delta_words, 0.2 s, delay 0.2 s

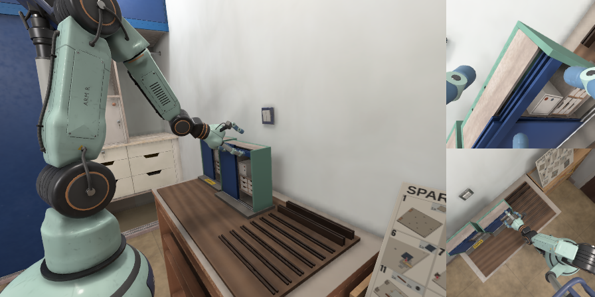R 41 161 803, 75 46 48, -39 89 -24, 94, tips 0 -56 147, 47 27 147, -47 27 147. Base. Camera 476, -2 21 98, 100 8 0

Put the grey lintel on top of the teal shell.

R left 49 up 26 near 31 tipaway 0 open 9t500496500i504503500m496502500
